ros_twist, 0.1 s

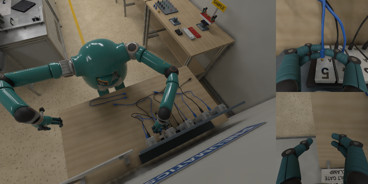R 345 -421 176, 1 0 -100, 0 100 0, 50, tips 0 -34 146, 12 33 147, -12 33 147. L 616 202 90, 18 -1 -98, 6 100 0, 5, tips 0 13 129, 12 -8 130, -12 -10 131. Base. Camera 708 -23 974, -42 20 -88, 40 92 2

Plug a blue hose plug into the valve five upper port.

right_twist: {linear: {x: 0.000, y: 0.000, z: 0.000}, angular: {x: 0.00, y: 0.00, z: 0.00}}
right_gripper: {position: 0.050}
right_thumb: {thumb_x: 0.000, thumb_y: 0.000, thumb_z: 0.000}
right_index: {index_x: 0.000, index_y: 0.000, index_z: 0.000}
right_middle: {middle_x: 0.000, middle_y: 0.000, middle_z: 0.000}
left_twist: {linear: {x: 0.017, y: -0.006, z: -0.008}, angular: {x: 0.00, y: 0.00, z: 0.00}}
left_gripper: {position: 0.000}
left_thumb: {thumb_x: 0.000, thumb_y: 0.000, thumb_z: 0.000}
left_index: {index_x: 0.000, index_y: 0.000, index_z: 0.000}
left_middle: {middle_x: 0.000, middle_y: 0.000, middle_z: 0.000}
cmd_vel: {linear: {x: 0.000, y: 0.000}, angular: {z: 0.00}}
